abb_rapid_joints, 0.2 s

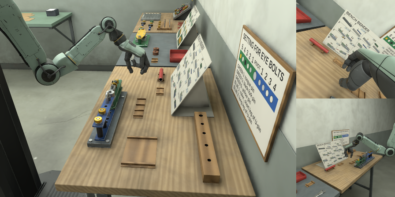R joints -38 11 113 -20 -92 28, 531 285 132, 0 0 -100, 100 6 0, 35, tips 19 29 149, 31 83 150, 8 84 150, -14 48 79. Torso joints 740. Base. Camera 726 -834 626, -11 86 -50, 99 12 -1
MoveAbsJ [-38.1,11.0,113.0,-20.1,-92.2,28.2], vmax, fine, tool0;
g_MoveTo 35.2;
Set_thumb [19.3,29.2,148.7];
Set_index [30.6,83.5,149.7];
Set_middle [8.2,83.5,149.9];
Set_ring [-13.6,48.0,79.4];
Set_torso [739.7];
Set_base [0.0,0.0,0.0];

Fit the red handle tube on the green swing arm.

MoveAbsJ [-40.5,15.9,103.7,-21.5,-88.4,31.9], vmax, fine, tool0;
g_MoveTo 35.0;
Set_thumb [19.4,29.1,148.7];
Set_middle [8.2,83.6,149.9];
Set_ring [-13.8,48.0,78.6];
